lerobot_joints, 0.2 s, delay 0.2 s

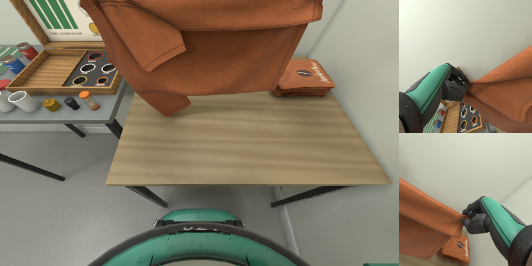R joints 75 67 -35 131 -131 82 -129, 510 -230 381, 50 -1 -87, 87 1 50, 0, tips 17 47 121, 22 60 126, 3 54 125, -12 50 122, -27 52 109. L joints 66 47 -24 132 37 -98 45, 505 196 383, 50 1 -86, -86 0 -50, 0, tips 16 -53 118, 21 -63 126, 3 -53 123, -12 -53 122, -27 -55 109. Torso joints 235. Base. Head 0 50. Camera 133 0 471, 53 0 -85, 0 -100 0
{"right_j1.pos": 74.8, "right_j2.pos": 67.0, "right_j3.pos": -35.2, "right_j4.pos": 131.4, "right_j5.pos": -130.6, "right_j6.pos": 82.3, "right_j7.pos": -128.9, "right_grip.pos": 0, "right_thumb_x.pos": 16.6, "right_thumb_y.pos": 47.3, "right_thumb_z.pos": 121.5, "right_index_x.pos": 22.5, "right_index_y.pos": 59.5, "right_index_z.pos": 126.5, "right_middle_x.pos": 3.0, "right_middle_y.pos": 53.6, "right_middle_z.pos": 124.6, "right_ring_x.pos": -12.4, "right_ring_y.pos": 49.8, "right_ring_z.pos": 122.0, "right_little_x.pos": -27.3, "right_little_y.pos": 51.6, "right_little_z.pos": 109.2, "left_j1.pos": 65.9, "left_j2.pos": 47.3, "left_j3.pos": -23.9, "left_j4.pos": 132.3, "left_j5.pos": 37.1, "left_j6.pos": -97.6, "left_j7.pos": 44.6, "left_grip.pos": 0, "left_thumb_x.pos": 15.6, "left_thumb_y.pos": -52.7, "left_thumb_z.pos": 118.0, "left_index_x.pos": 20.7, "left_index_y.pos": -63.0, "left_index_z.pos": 125.9, "left_middle_x.pos": 3.1, "left_middle_y.pos": -53.4, "left_middle_z.pos": 123.1, "left_ring_x.pos": -12.3, "left_ring_y.pos": -52.9, "left_ring_z.pos": 121.6, "left_little_x.pos": -27.3, "left_little_y.pos": -54.8, "left_little_z.pos": 109.2, "t1.pos": 234.6, "forward.pos": 0.0, "left.pos": 0.0, "turn_left.pos": 0.0, "pan.pos": 0.1, "tilt.pos": 50.1}

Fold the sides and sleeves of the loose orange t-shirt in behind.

{"right_j1.pos": 74.6, "right_j2.pos": 65.7, "right_j3.pos": -36.2, "right_j4.pos": 129.7, "right_j5.pos": -132.0, "right_j6.pos": 81.4, "right_j7.pos": -129.6, "right_grip.pos": 0, "right_thumb_x.pos": 21.5, "right_thumb_y.pos": 81.0, "right_thumb_z.pos": 99.3, "right_index_x.pos": 19.1, "right_index_y.pos": 31.2, "right_index_z.pos": 113.3, "right_middle_x.pos": 4.4, "right_middle_y.pos": 43.5, "right_middle_z.pos": 119.1, "right_ring_x.pos": -12.4, "right_ring_y.pos": 49.7, "right_ring_z.pos": 122.0, "right_little_x.pos": -27.2, "right_little_y.pos": 51.5, "right_little_z.pos": 109.3, "left_j1.pos": 65.7, "left_j2.pos": 46.8, "left_j3.pos": -24.8, "left_j4.pos": 130.6, "left_j5.pos": 35.9, "left_j6.pos": -96.0, "left_j7.pos": 44.0, "left_grip.pos": 0, "left_thumb_x.pos": 20.5, "left_thumb_y.pos": -76.9, "left_thumb_z.pos": 101.2, "left_index_x.pos": 19.9, "left_index_y.pos": -35.2, "left_index_z.pos": 113.8, "left_middle_x.pos": 4.4, "left_middle_y.pos": -45.4, "left_middle_z.pos": 119.1, "left_ring_x.pos": -12.3, "left_ring_y.pos": -52.9, "left_ring_z.pos": 121.6, "left_little_x.pos": -27.2, "left_little_y.pos": -54.7, "left_little_z.pos": 109.2, "t1.pos": 234.6, "forward.pos": 0.0, "left.pos": 0.1, "turn_left.pos": 0.0, "pan.pos": 0.1, "tilt.pos": 50.1}
